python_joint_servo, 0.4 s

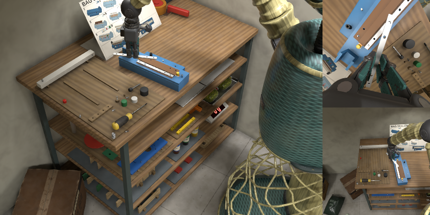R joints 147 9 -10 107 -3 -38 -2, 704 -378 137, 1 -1 -100, 15 99 0, 13. Torso joints 578. Base. Camera 601 1130 1276, -1 -71 -70, -100 1 0
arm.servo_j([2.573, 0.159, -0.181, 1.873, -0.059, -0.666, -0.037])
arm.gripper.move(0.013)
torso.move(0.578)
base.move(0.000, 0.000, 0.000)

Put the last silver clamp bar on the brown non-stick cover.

arm.servo_j([2.665, 0.119, -0.301, 2.089, 0.062, -0.560, 0.160])
arm.gripper.move(0.007)
